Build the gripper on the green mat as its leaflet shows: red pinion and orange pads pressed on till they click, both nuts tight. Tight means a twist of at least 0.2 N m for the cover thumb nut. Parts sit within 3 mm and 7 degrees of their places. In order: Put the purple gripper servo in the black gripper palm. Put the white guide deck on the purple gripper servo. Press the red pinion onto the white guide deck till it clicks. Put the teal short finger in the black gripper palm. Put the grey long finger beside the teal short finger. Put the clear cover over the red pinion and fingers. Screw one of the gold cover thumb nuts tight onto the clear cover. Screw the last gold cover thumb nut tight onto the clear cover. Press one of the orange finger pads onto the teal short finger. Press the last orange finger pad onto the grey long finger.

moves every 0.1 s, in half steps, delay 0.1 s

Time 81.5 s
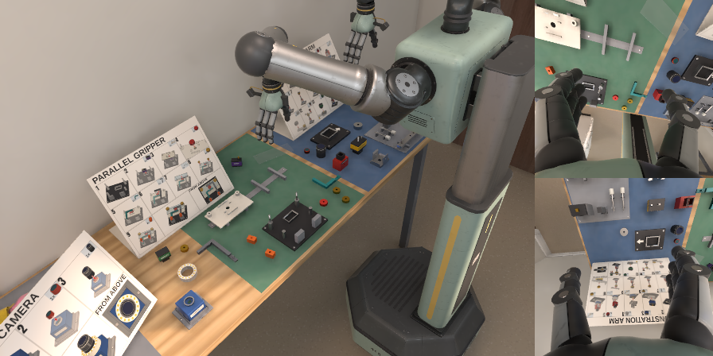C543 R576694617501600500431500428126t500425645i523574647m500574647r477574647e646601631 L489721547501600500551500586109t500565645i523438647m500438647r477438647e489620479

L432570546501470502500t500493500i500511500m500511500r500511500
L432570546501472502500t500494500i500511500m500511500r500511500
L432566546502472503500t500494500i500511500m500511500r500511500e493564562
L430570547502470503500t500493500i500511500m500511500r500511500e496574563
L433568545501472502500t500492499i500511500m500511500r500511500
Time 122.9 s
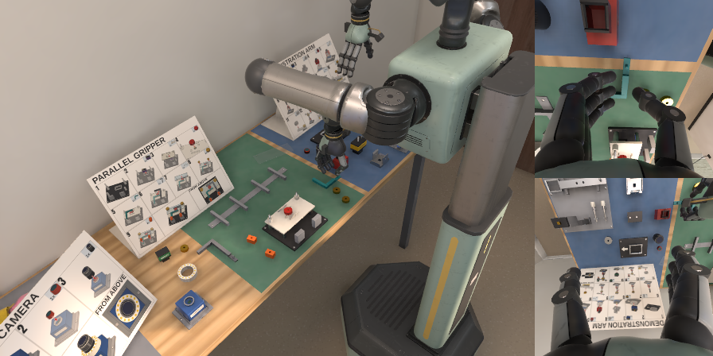C543 R568694597501600499431500428126t500425645i523574647m500574647r477574647e638601611 L540763539500600500570500428023t500522645i523480647m500481646r477480646e490649506

L501500497
hold
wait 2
L502516496
L504534495
L505544497500498500500
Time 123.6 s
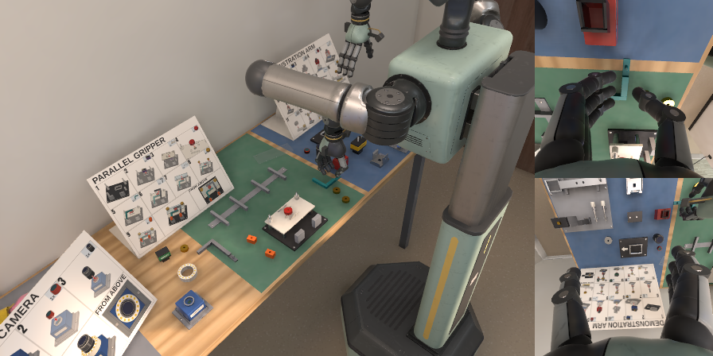C543 R568693597501600499431500428126t500425645i523574647m500574647r477574647e639601611 L540767539500600500570500429023t500522645i523480647m500481646r477480646e491652506

L503544498e507524512
L501532497e510510513
L501518497e505500509
hold
hold
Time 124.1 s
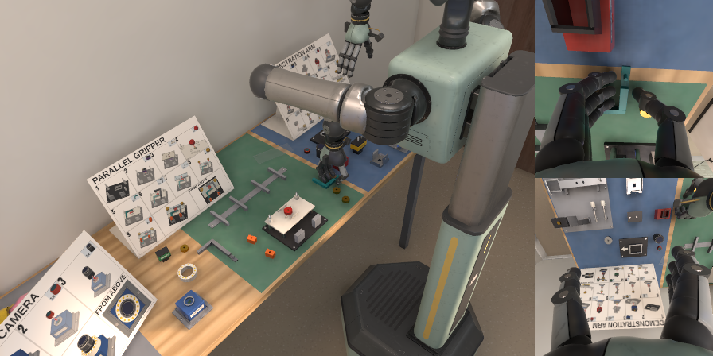C543 R568693597501600500431500428126t500425645i523574647m500574647r477574647e638601611 L541774539500600500571500429023t500521645i523481646m500481646r477480646e492655509

hold
Lt500497500i500503500m500503500r500502500
Lt500496500i500504500m500504500r500504500
hold
Lt500496500i500504500m500504500r500504500
Lt500496500i500504500m500504500r500504500
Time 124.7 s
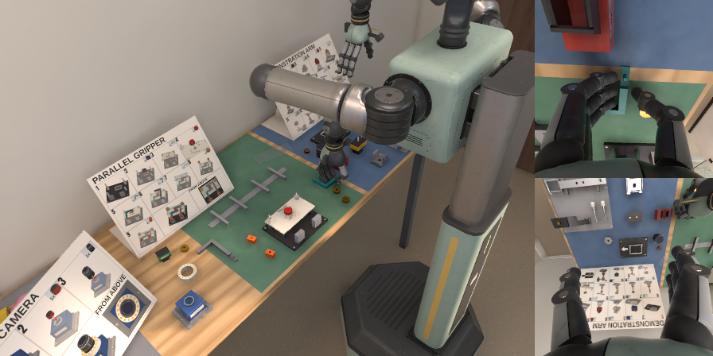C543 R568694597501600499431500428126t500425645i523574647m500574647r477574647e638601611 L541774539500600500571500429019t500520645i523483646m500484646r477482646e492655509

Lt500496500m500504500r500504500
Lt500495500i500504500m500504500r500504500
Li500504500m500504500r500504500
Lt500495500i500504500m500504500r500504500
Lt500495500i500504500m500504500r500504500
